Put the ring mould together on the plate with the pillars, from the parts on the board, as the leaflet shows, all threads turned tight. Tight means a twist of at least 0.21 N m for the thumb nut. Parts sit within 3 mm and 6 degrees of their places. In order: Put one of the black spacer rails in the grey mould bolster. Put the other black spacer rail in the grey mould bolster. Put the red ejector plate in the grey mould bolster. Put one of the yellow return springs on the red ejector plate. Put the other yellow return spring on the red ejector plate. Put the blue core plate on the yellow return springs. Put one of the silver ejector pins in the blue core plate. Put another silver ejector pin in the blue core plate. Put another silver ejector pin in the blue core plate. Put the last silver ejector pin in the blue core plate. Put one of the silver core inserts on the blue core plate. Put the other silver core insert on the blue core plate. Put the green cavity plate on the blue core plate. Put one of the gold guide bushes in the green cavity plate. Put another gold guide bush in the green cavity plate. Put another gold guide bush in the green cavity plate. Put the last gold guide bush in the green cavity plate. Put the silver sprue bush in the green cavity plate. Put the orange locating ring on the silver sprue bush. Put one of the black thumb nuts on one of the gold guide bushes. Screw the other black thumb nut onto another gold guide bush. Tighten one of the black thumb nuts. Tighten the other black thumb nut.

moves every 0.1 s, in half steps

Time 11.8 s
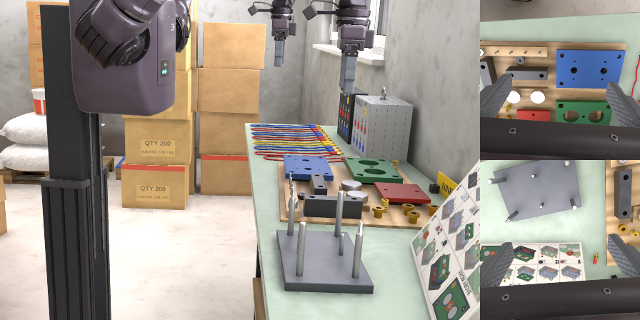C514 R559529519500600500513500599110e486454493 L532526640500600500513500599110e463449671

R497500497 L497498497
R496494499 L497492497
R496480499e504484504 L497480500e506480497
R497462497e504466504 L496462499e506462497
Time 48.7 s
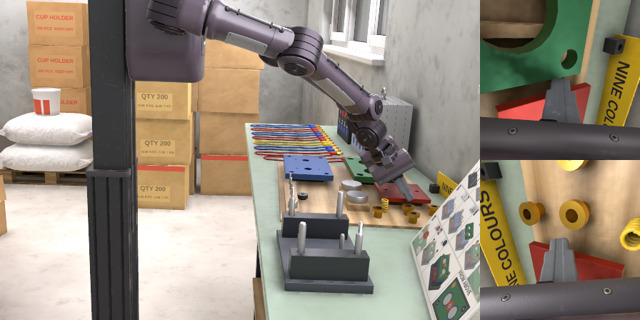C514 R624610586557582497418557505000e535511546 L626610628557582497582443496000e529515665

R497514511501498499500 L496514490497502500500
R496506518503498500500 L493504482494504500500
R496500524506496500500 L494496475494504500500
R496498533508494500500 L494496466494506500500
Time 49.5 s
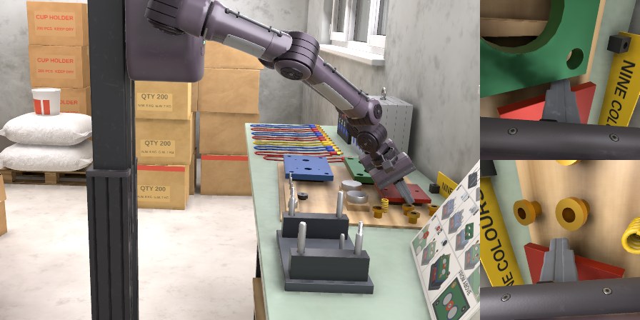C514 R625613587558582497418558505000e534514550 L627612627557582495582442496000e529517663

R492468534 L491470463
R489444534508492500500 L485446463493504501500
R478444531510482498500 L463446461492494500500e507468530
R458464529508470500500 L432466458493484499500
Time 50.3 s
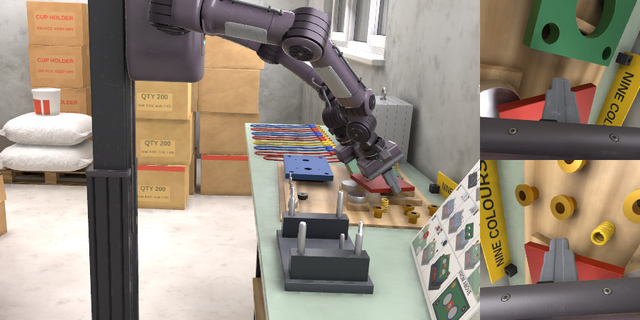C514 R614604585556582513420557482000e535501529 L605604624556582512580443518000e528514675

R435494537509456503500 L412490453491470497500e494528483
R432492537509456503500e490496459 L412490453491470497500e493534470
R434494539511458503500e485506461 L419492451491470497500e490540465
R438500540511462503500e487514470 L432496455491472497500e488540461
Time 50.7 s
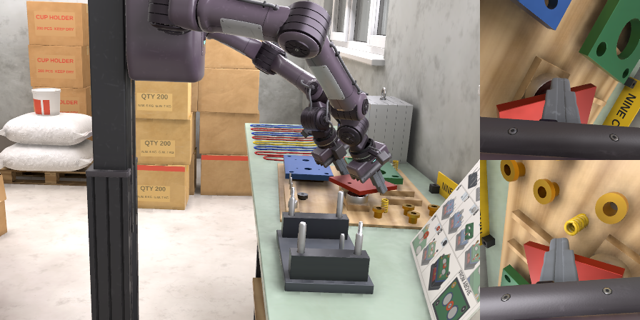C514 R603605584550582527428557461000e533499519 L584605620551582527572442539000e525522672

R451508542510472504500e494520492 L460504461491484497500
R465516541 L487510470
R472512543 L504504476
hold
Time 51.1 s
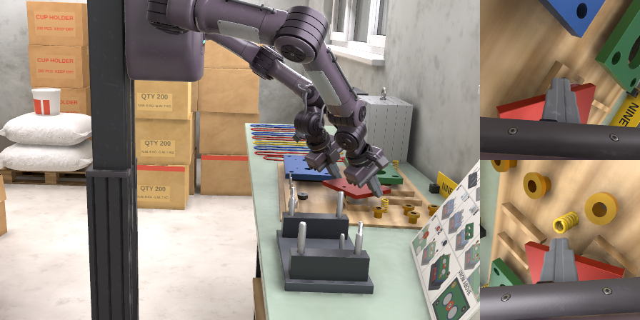C514 R601607584549582530430557457000e532501517 L580608619549582529570443543000e524526668

hold
R480498523506496503500 L498494490496504499500
R489494506503500503500 L492490503500504500500
R496478493501502501500 L492468509
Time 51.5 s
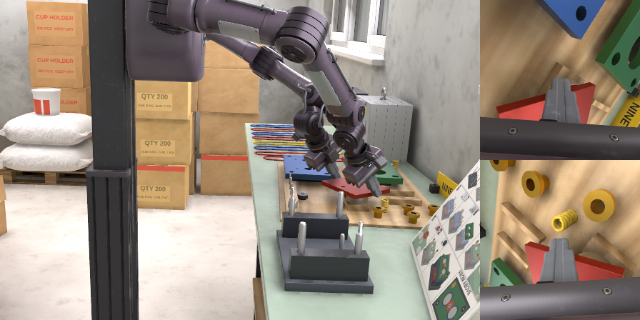C514 R600607585549582530430557458000e531501516 L579607619549582529570443542000e523527669

R504458484500502500500 L492448511
R506448486 L493446510
R503448491500500500500 L494452497497502500500e530444495
R501456493 L494462503500500500500e548404485
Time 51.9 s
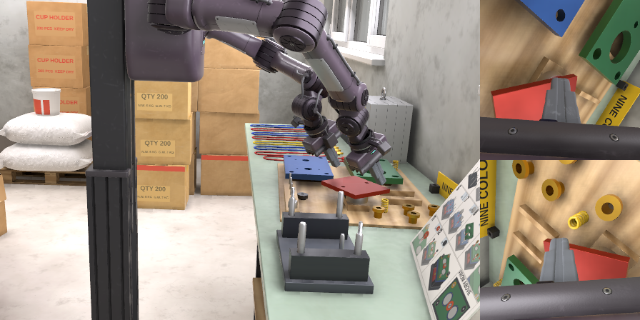C514 R602596582550582529430558458000e530496511 L578596620550582527571443542000e526521671

R501476496 L499480510e531430488
R499492499 L499494507
hold
hold
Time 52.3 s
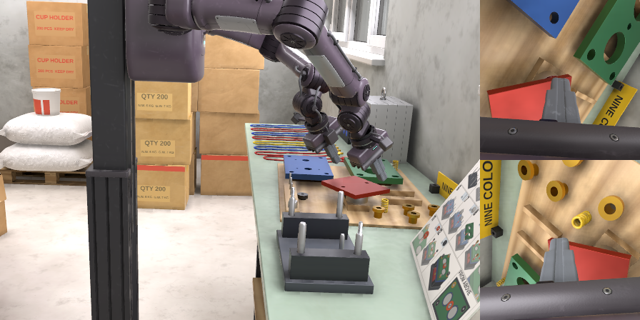C514 R602595581550582529429557458000e530494510 L578595621550582529570443542000e530512670

hold
hold
R499498501
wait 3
B500498491
